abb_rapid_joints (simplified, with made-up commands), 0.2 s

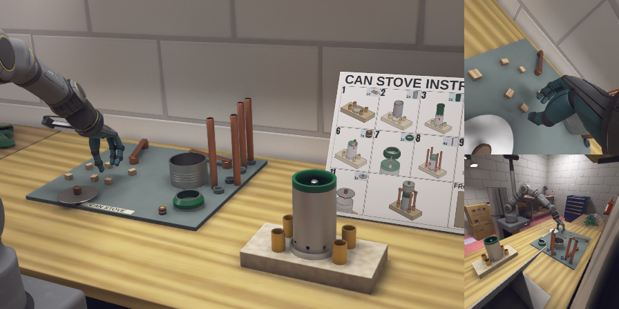R joints -30 39 -11 86 -23 24 45, 599 179 64, 0 0 -100, 100 -6 0, 29, tips 13 18 104, 17 60 105, 4 60 105. Torso joints 525. Base. Camera -420 -670 573, 83 43 -36, 44 -90 -5
MoveAbsJ [-29.9,39.2,-11.1,85.5,-22.5,23.8,44.9], v10, fine, tool0;
g_MoveTo 29.2;
Set_thumb [12.6,18.2,104.4];
Set_index [17.4,60.0,105.1];
Set_middle [3.7,59.9,105.2];
Set_torso [524.7];
Set_base [0.0,0.0,0.0];

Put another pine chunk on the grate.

MoveAbsJ [-30.4,41.2,-11.7,84.9,-22.5,22.6,46.3], v40, fine, tool0;
Set_thumb [12.7,18.1,104.4];
Set_index [17.4,60.0,105.0];
Set_middle [3.7,59.6,104.5];
